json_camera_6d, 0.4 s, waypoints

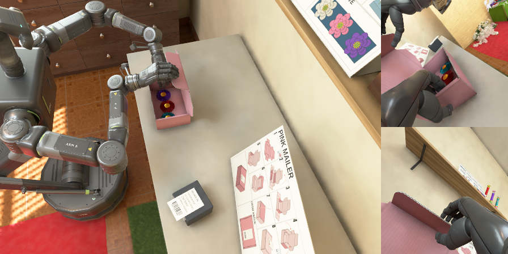R -70 -211 1106, 88 9 46, 43 -54 -72, 32, tips 15 23 125, 21 70 126, 4 71 125, -13 71 122, -27 73 109. L -144 -218 1342, 13 68 72, -21 -69 69, 28, tips 15 -26 124, 21 -68 125, 4 -69 125, -13 -68 121, -28 -71 109. Base. Camera 1878, 1 -53 -85
{"right": {"position": [-0.070, -0.211, 1.106], "rotation": [-0.178, -0.838, 0.515, 0.431, -0.537, -0.725], "gripper": 0.032, "thumb": [0.015, 0.023, 0.125], "index": [0.021, 0.070, 0.126], "middle": [0.004, 0.071, 0.125], "ring": [-0.013, 0.071, 0.122], "little": [-0.027, 0.073, 0.109]}, "left": {"position": [-0.144, -0.218, 1.342], "rotation": [-0.970, 0.237, -0.052, -0.206, -0.693, 0.691], "gripper": 0.028, "thumb": [0.015, -0.026, 0.124], "index": [0.021, -0.068, 0.125], "middle": [0.004, -0.069, 0.125], "ring": [-0.013, -0.068, 0.121], "little": [-0.028, -0.071, 0.109]}, "base": [0.000, 0.000, 0.000]}

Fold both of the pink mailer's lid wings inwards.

{"right": {"position": [-0.116, -0.198, 1.064], "rotation": [-0.274, -0.888, 0.370, 0.589, -0.459, -0.665], "gripper": 0.037, "thumb": [0.015, 0.021, 0.125], "index": [0.021, 0.073, 0.126], "middle": [0.004, 0.073, 0.125], "ring": [-0.013, 0.072, 0.122], "little": [-0.027, 0.074, 0.109]}, "left": {"position": [-0.149, -0.257, 1.295], "rotation": [-0.937, 0.290, -0.198, -0.340, -0.613, 0.713], "gripper": 0.036, "thumb": [0.015, -0.021, 0.124], "index": [0.021, -0.073, 0.125], "middle": [0.004, -0.072, 0.125], "ring": [-0.013, -0.073, 0.121], "little": [-0.028, -0.075, 0.109]}, "base": [0.000, 0.000, 0.000]}
